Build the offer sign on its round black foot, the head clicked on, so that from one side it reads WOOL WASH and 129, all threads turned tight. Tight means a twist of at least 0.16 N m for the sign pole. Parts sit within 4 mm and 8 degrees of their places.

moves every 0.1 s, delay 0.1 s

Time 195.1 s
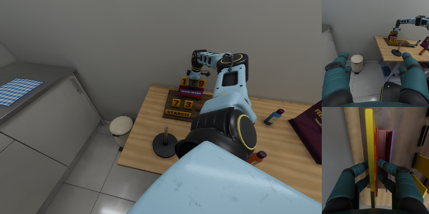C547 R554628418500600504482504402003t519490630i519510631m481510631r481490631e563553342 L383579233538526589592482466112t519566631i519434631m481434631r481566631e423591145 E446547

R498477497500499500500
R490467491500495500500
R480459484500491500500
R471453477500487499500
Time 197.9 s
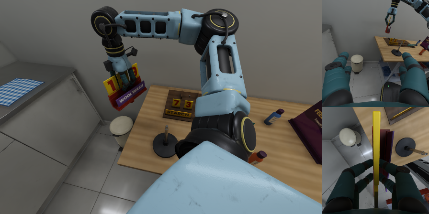C547 R458576347501600502584500446003t519491630i519510631m481510631r481490631e534525343 L383579233538526589592482466112t519566631i519434631m481434631r481566631e423591145 E446547

R442501455498483500500t500527484e442487489
R446501458498484501500
R453501463499486501500
R467501473499490501500
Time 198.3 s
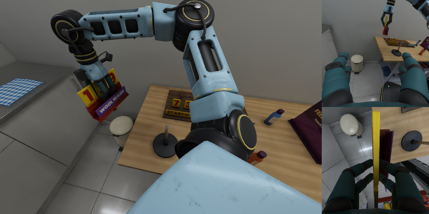C547 R441576334501600501592499462003t519491630i519510631m481510631r481490631e517521339 L383579233538526589592482466112t519566631i519434631m481434631r481566631e423591145 E446547

hold
hold
hold
R501500499
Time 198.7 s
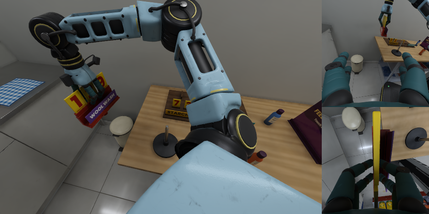C547 R436576330501600501594500466003t519491630i519510631m481510631r481490631e513520337 L384579233538526589592482466112t519566631i519434631m481434631r481566631e423591145 E446547

hold
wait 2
R502499500
R502499501
hold
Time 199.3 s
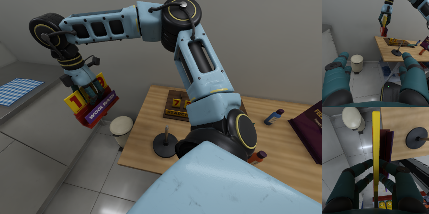C547 R436577330500600500594500466003t519491630i519510631m481510631r481490631e513520337 L383579233538526589592482466112t519566631i519434631m481434631r481566631e423591145 E446547

hold
hold
hold
B497500496
B488501484
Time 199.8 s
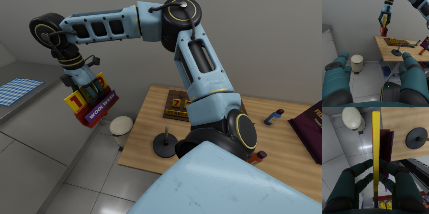C547 R436577330500600500594500466003t519491630i519510631m481510631r481490631e513520337 L383579233538526589592482466112t519566631i519434631m481434631r481566631e423591145 E446547

B476502468
B465504452
B457505441
B452506435
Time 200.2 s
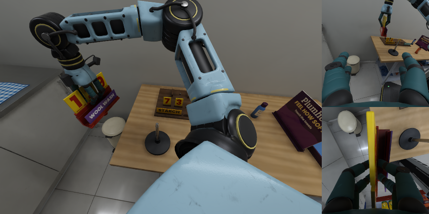C547 R437577329501600500594500466003t519491630i519510631m481510631r481490631e519520335 L384579232538526589592481466112t519566631i519434631m481434631r481566631e425591144 E446547

B451506434
B454505438
B461504447
B471503460
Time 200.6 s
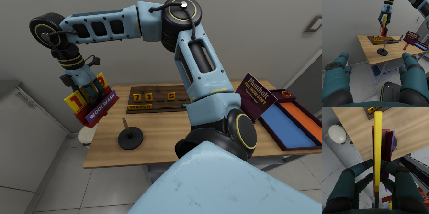C547 R436577330500600500594500466003t519491630i519510631m481510631r481490631e515520336 L383579233538526589592482466112t519566631i519434631m481434631r481566631e422591146 E446547

B483502476
hold
hold
hold
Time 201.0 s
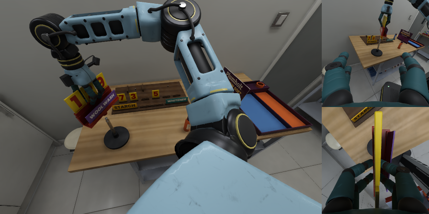C547 R436577330500600500594500466003t519491630i519510631m481510631r481490631e511521338 L383579233538526589592482466112t519566631i519434631m481434631r481566631e422591146 E446547

hold
hold
hold
hold
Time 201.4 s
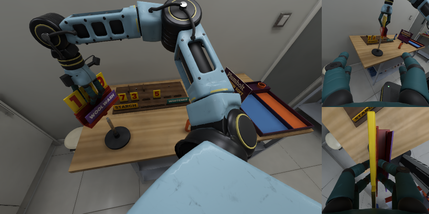C547 R436577330500600500594500466003t519491630i519510631m481510631r481490631e513520337 L384579233538526589592482466112t519566631i519434631m481434631r481566631e423591145 E446547

hold
R500506501t500526484i500461468m500459466
R500511500
R500515500
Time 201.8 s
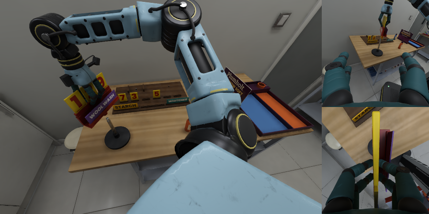C547 R436578330500600500594500466003t519490630i519510631m481510631r481490631e513521337 L383579233538526589592481466112t519566631i519434631m481434631r481566631e423591145 E446547

R500515500
R500512500
hold
hold
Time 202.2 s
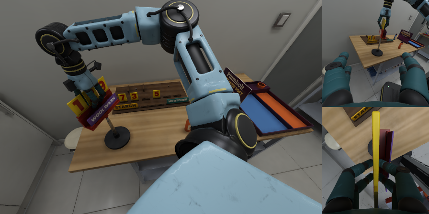C547 R436582330501600500594500466003t519490630i519510631m481510631r481490631e512522338 L383579233538526589592482466112t519566631i519434631m481434631r481566631e423591145 E446547

hold
hold
R503500499
R504502499
R504503499
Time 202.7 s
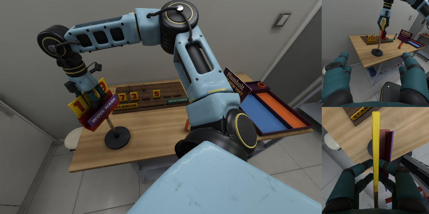C547 R436583330500600500594500466003t519490630i519510631m481510631r481490631e512522338 L383579233538526589592482466112t519566631i519434631m481434631r481566631e423591145 E446547

R503503500
R502503500
R502503500
R502503500
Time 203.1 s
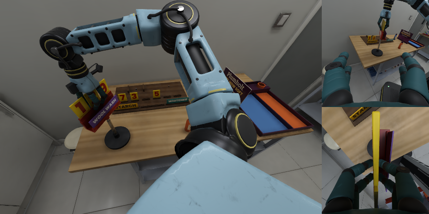C547 R436584330500600500594500466003t519490630i519510631m481510631r481490631e512522338 L383579233538526589592482466112t519566631i519434631m481434631r481566631e423591145 E446547

R502503500
hold
hold
hold
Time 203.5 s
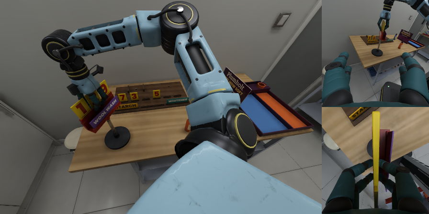C547 R436585330500600500594500466003t519490630i519510631m481510631r481490631e512523338 L383579233538526589592482466112t519566631i519434631m481434631r481566631e423591145 E446547

R501499499
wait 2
R501501500
R502503500
R502506500
